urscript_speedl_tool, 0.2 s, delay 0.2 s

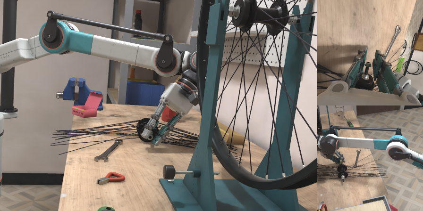R 6 232 936, -49 83 -25, -84 -53 -11, 23. Camera 275, 1 15 99, 100 -10 0

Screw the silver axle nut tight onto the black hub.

speedl(in_tool([0.004, 0.002, 0.003, 0.57, 0.01, 0.12]), a=5)
rq_move(206)
